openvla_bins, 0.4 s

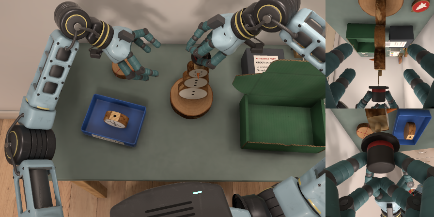R 81 -140 773, -57 18 80, -20 91 -35, 25, tips 19 -20 131, 19 22 131, -19 6 131, -19 -5 131. L -32 -122 834, 72 29 63, 6 -93 37, 65, tips 19 41 131, 19 -41 131, -19 -41 131, -19 41 131. Base. Camera 975, 1 -36 -93

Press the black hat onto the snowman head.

128 129 138 126 128 128 24 128 128 128 128 128 128 128 128 128 128 128 128 128 128 128 128 128 128 150 128 128 128 128 128 128 128 128 128 128 128 128 128 128 128
